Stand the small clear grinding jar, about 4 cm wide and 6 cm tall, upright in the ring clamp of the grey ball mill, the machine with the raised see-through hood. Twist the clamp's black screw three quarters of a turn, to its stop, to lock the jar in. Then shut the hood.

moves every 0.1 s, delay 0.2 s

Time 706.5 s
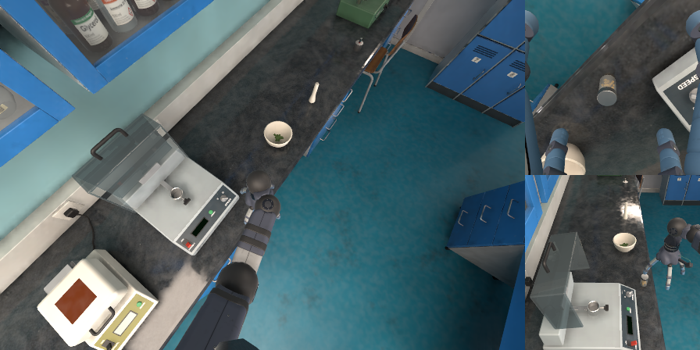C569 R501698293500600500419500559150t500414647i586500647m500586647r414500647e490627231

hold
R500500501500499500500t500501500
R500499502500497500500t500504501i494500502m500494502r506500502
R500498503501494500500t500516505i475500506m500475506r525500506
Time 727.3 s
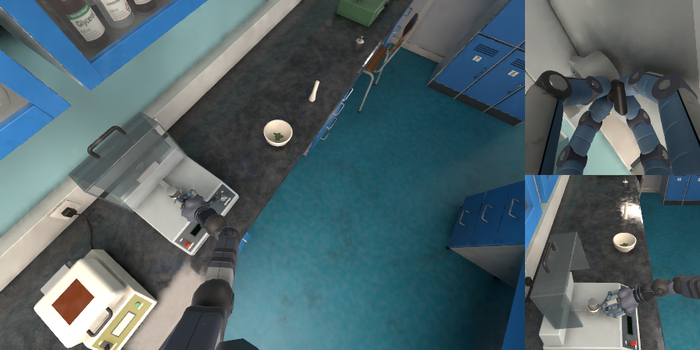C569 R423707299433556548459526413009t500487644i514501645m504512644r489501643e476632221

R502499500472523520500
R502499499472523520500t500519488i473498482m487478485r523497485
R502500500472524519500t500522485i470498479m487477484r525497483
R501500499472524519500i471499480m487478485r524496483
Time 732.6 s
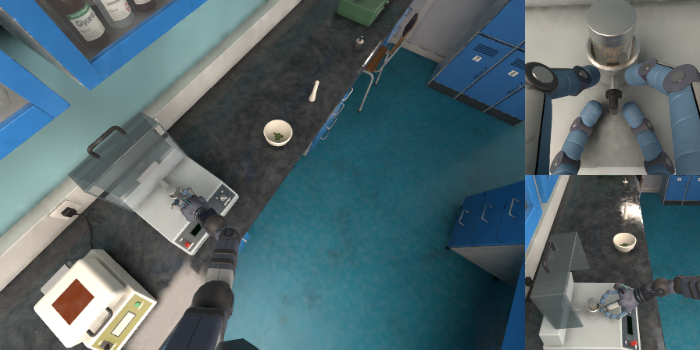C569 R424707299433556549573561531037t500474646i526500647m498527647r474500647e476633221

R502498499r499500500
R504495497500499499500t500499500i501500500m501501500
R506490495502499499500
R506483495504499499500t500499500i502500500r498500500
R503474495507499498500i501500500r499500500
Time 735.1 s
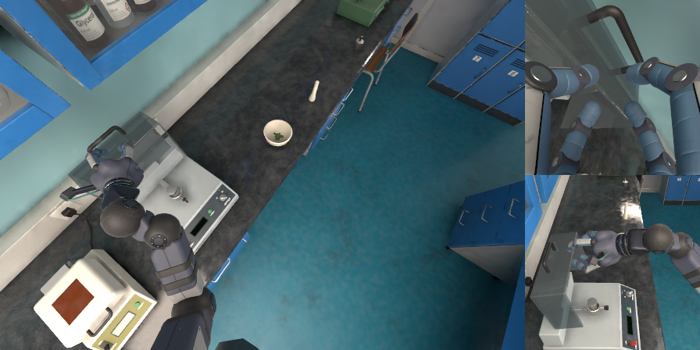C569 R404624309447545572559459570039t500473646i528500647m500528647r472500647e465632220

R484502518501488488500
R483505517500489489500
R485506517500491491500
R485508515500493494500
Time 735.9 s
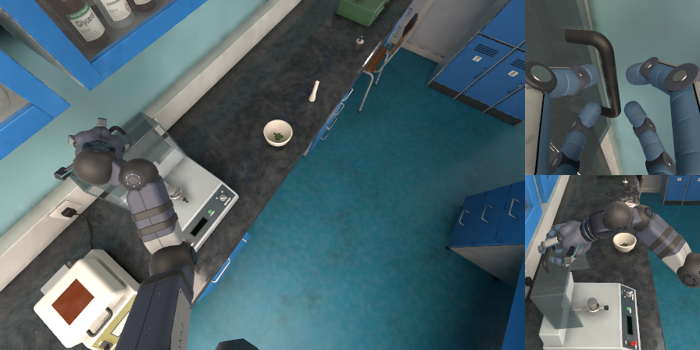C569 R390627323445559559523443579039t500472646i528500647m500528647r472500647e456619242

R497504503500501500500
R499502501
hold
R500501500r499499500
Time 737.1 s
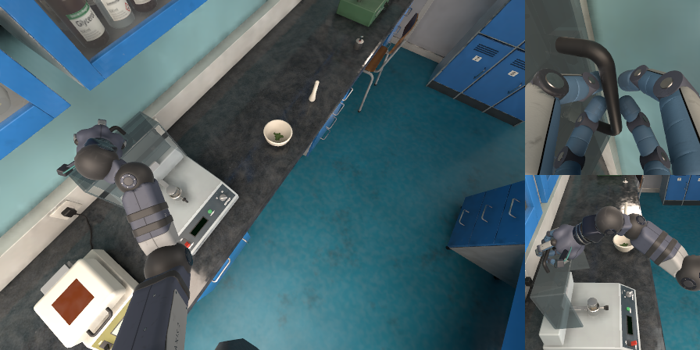C569 R387630327445559559523443579020t500482646i518500647m500518647r482500647e454619241

Rt500502500i499500500m500499500r501500500
Rt500505498i493500497m500493497r506500497
Rt500509496i488500494m499486493r513501494
Rt500510494i486500491m499484490r515501491
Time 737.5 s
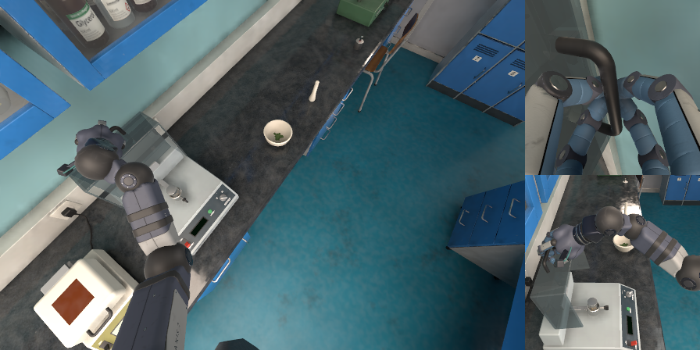C569 R387630327445559559523443579009t500486645i511500644m501512645r488499644e454619241

Rt500504498i494500497m499492496r507501497
Rt500502499i497501499m499495497r503501499
R502498498501500501500m499496498r502501499
R506499496502500502500t500502500i499501500m499497499
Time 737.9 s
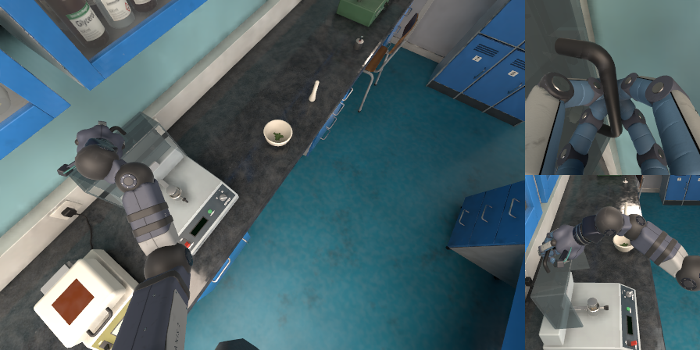C569 R387630327445559559523443579004t500489644i507499643m501509644r492499643e454619241

R512499492503500503500t500501500i500501500m499498499r500501500
R518500488505500504500t500500501i501501501m499499500r499501501
R525503483507500506500i501501501
R530506479508500508500i502501501m499500500r499501501
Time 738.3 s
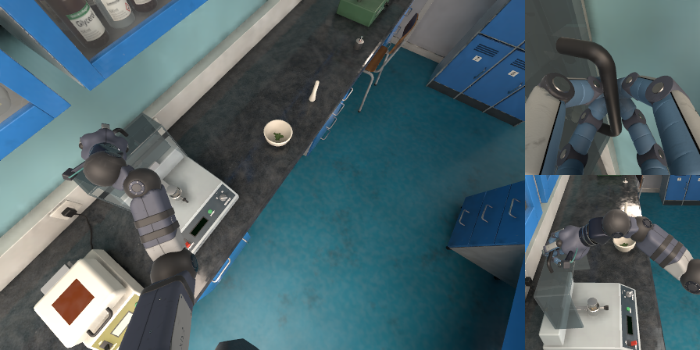C569 R391630324443555561525441576006t500488645i509499644m501510645r490499644e457621238

R534510476507500507500m499499500
R535513475506500506500i501500501
R535516476504500504500t500498500i502500501m498501500r498500500
R534519476502500502500t500497501i504500501m498503500r496500501
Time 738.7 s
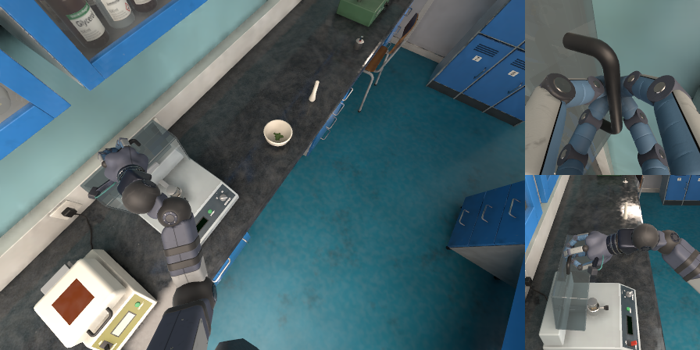C569 R404632315438541566531435570008t500488646i511500645m502512646r489500645e466631224

R532522478
R531526478m497502500
R528528480m497501500
R526530481
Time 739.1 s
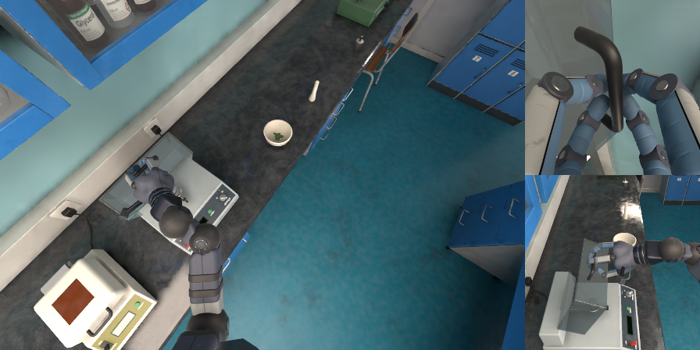C569 R418641304437537568533434568014t500485647i514500646m502516647r486500646e473636208

R524532483m497499500
R523535485
R520537486m497498499
R517538488m498497499
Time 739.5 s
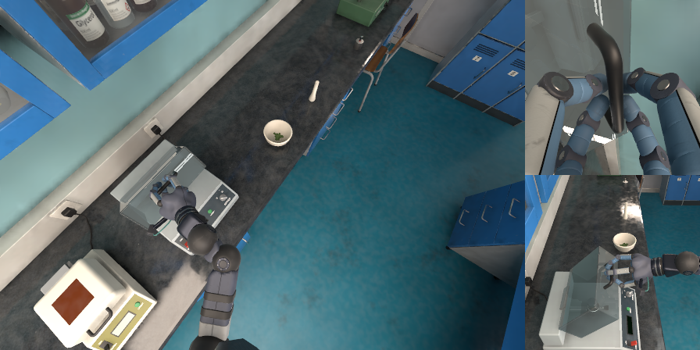C569 R429654296436537568533434568016t500485647i515500646m500517647r485500646e475638195

R514539490
R513541491
R510541493m500498499
R507540495
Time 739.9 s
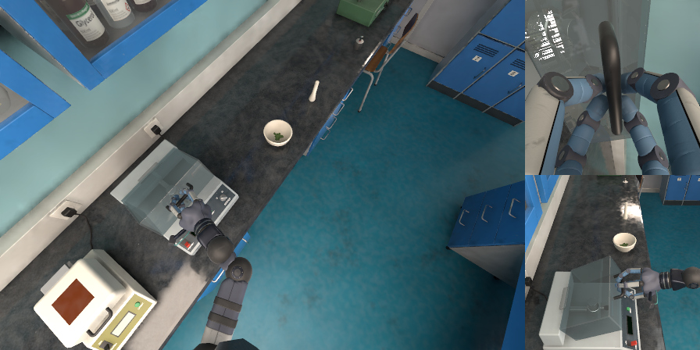C569 R436672291436537568533434568015t500485647i515500646m499516647r485500646e474638190

R504536497m500498499
R503532498m500498499
R502526499
R500521500m500498499
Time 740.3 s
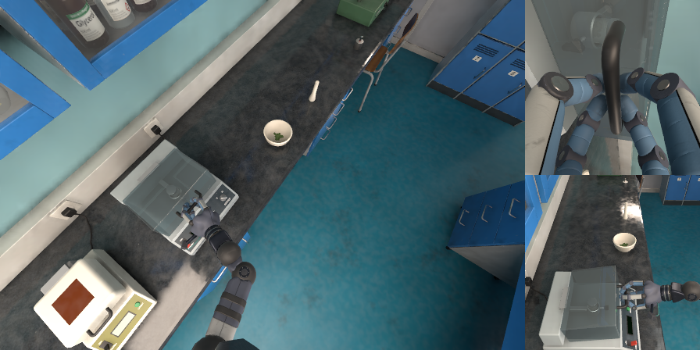C569 R439689289436537568533434567014t500485647i515500646m499515646r485500646e475638192

R499516500
R500512500
R500507501m501500500
R500504501
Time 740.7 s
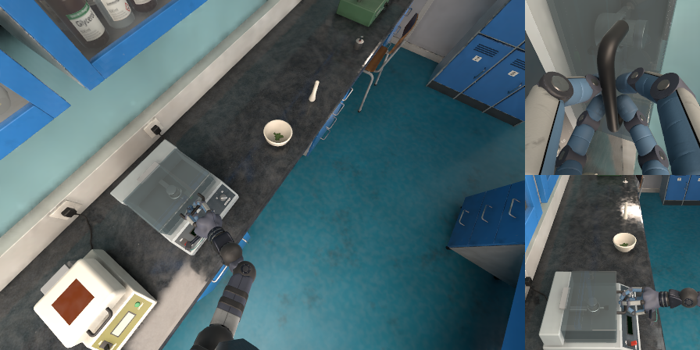C569 R439697289436537568533434568013t500485647i515500646m500514646r485500646e477638198

R500503499m499500501
R500501499
hold
hold
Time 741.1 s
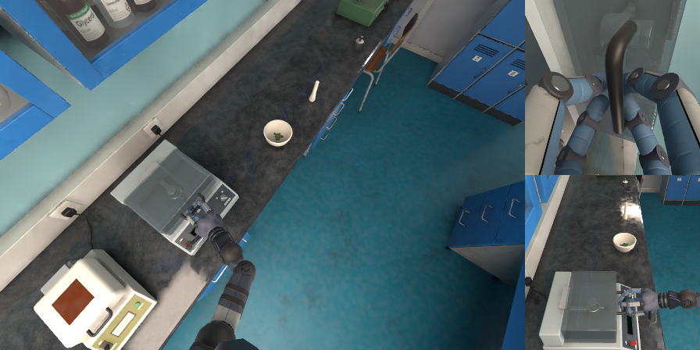C569 R439699289437537568533434568015t500485647i515500646m501516647r485500646e477638199

Rt500499500i502500500m498500499r499500500
Rt500495500i505500500m498505499r495500500
Rt500492500i508500500m498509499r492500500
Rt500489500i511500500m498514499r489500500
Rm499514499r491500500
Rt500495500m500507500
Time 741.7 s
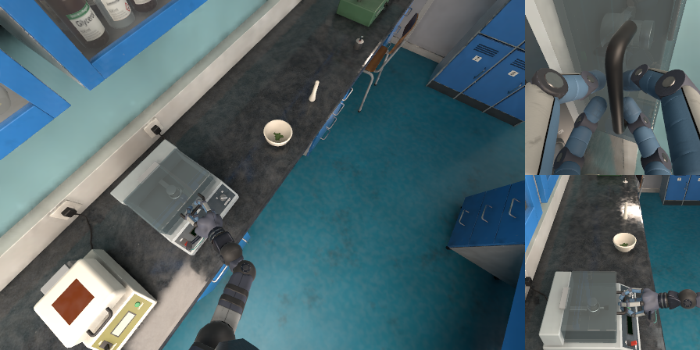C569 R439699289437538568533434568026t500479647i520500646m500521646r480500646e477638199

Rm501501501
hold
Rt500499499i502500500r499500500
R502499498t500499500i501500500
R505497495t500498500i502500500m500501500r498500500
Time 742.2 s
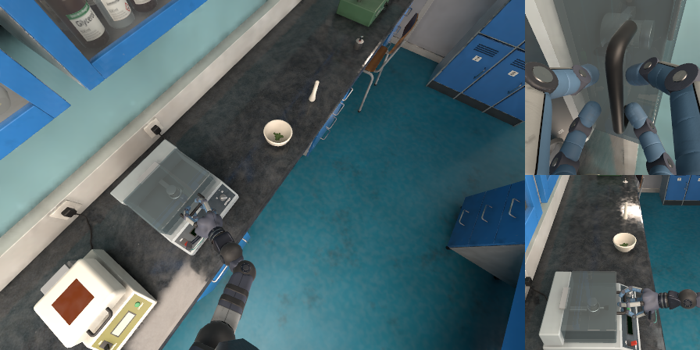C569 R439699289437538568533434568041t500472647i527500646m500529647r473500646e477638199

R508494491498501499500t500497500i503500500m500503500r496500500
R511490488497502498500t500498500i502500500m500502500r498500500
R514485485496504497500t500496500i505500500m500504500r495500500
R515480484495507495500t500498500i502500500m500502500r498500500
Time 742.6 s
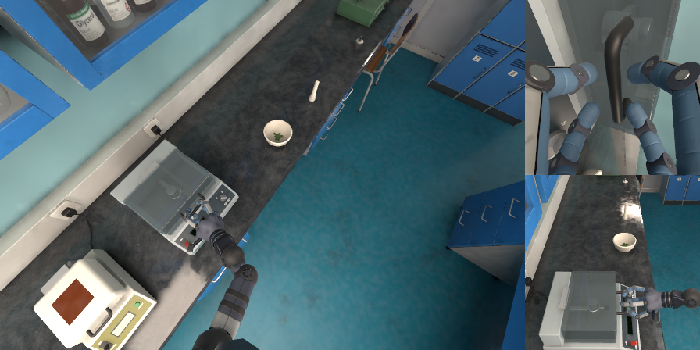C569 R442697286438540567533435569044t500470647i530500646m500530647r470500646e476638196

R513479485495508495500t500495500i505500500m500505500r495500500
R511480488495509496500t500499500i502500500m500502500r499500500
R508484492496507497500t500496500i505500500m500504500r496500500
R504490494497504498500t500494500i507500500m500506500r493500500
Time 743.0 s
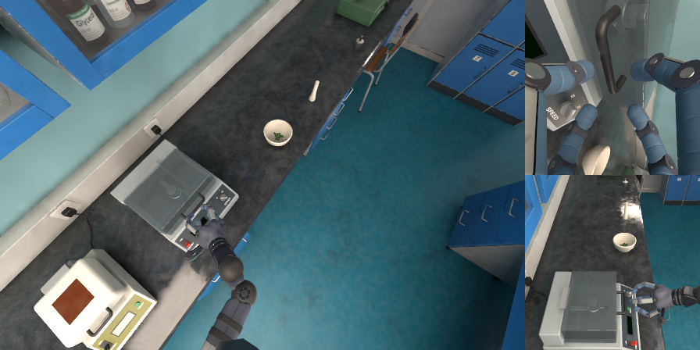C569 R448689280448549570536438570052t500466647i533500646m500534647r466500646e470637182

R503495499499502499500t500490500i510500500m500510500r490500500
R500498500t500489500i511500500m500511500r488500500
Rt500489500i511500500m500512500r488500500
Rt500490500i510500500m500510500r490500500
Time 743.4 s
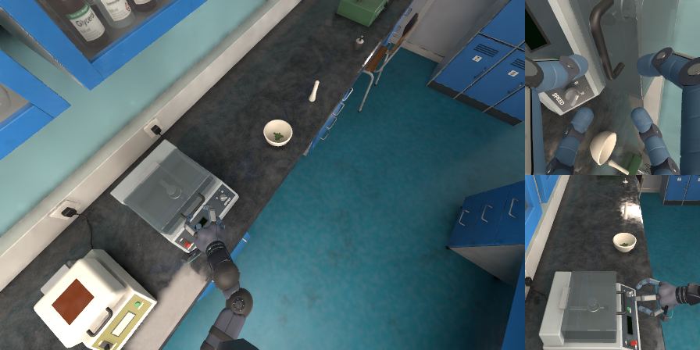C569 R450685277453553571538440570067t500458647i541500646m500541647r459500647e466636176

Rt500494500
hold
hold
hold
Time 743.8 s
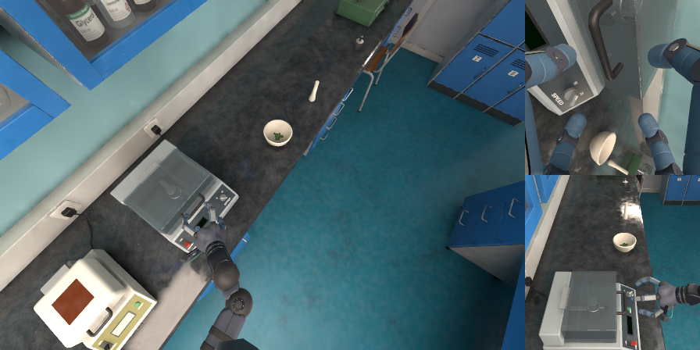C569 R450685278453553571538440570088t500448647i552500647m500552647r448500647e466636176

hold
hold
hold
hold
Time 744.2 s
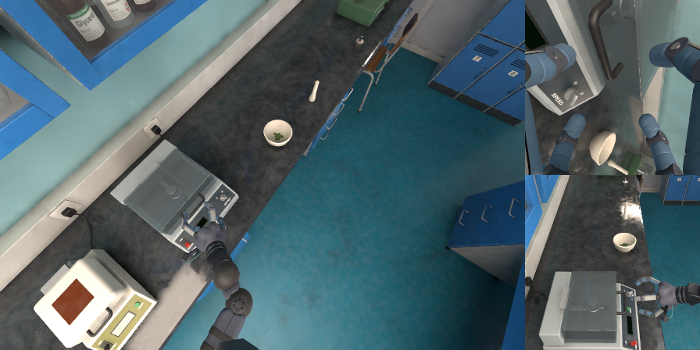C569 R450685278453553571538440570089t500447647i553500646m500552647r448500647e466636176

hold
hold
hold
hold
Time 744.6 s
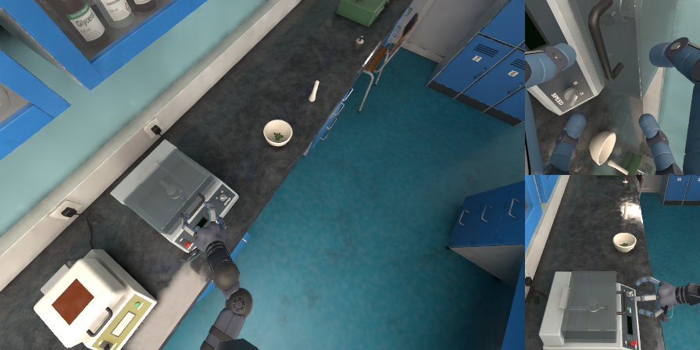C569 R450685278453553571538440570089t500447647i553500646m500552647r448500647e466636176

done
